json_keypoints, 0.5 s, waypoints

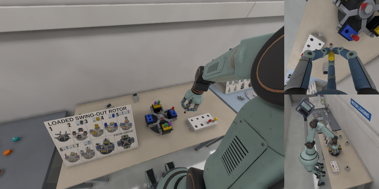R 315 -186 184, 0 -1 -100, 100 7 0, 8, tips 0 -13 146, 10 6 146, -11 6 146. Base. Camera 51 189 683, 66 -19 -73, -27 -96 0
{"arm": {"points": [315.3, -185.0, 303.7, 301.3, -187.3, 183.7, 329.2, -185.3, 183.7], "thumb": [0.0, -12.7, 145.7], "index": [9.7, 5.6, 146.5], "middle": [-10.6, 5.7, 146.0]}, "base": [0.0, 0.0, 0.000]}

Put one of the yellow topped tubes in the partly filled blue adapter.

{"arm": {"points": [332.5, -120.5, 319.5, 323.0, -120.9, 199.5, 343.0, -120.9, 199.6], "thumb": [0.0, -7.8, 143.3], "index": [3.2, 2.1, 142.9], "middle": [-4.2, 2.1, 142.4]}, "base": [0.0, 0.1, 0.000]}
